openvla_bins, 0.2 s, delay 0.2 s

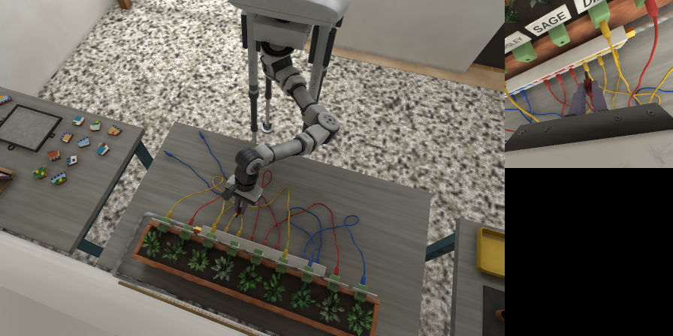R -41 142 1066, -14 73 67, -87 -41 27, 13. Base. Camera 1169, -3 -46 -89

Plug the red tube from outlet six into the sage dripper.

126 140 128 125 123 121 1 128 128 128
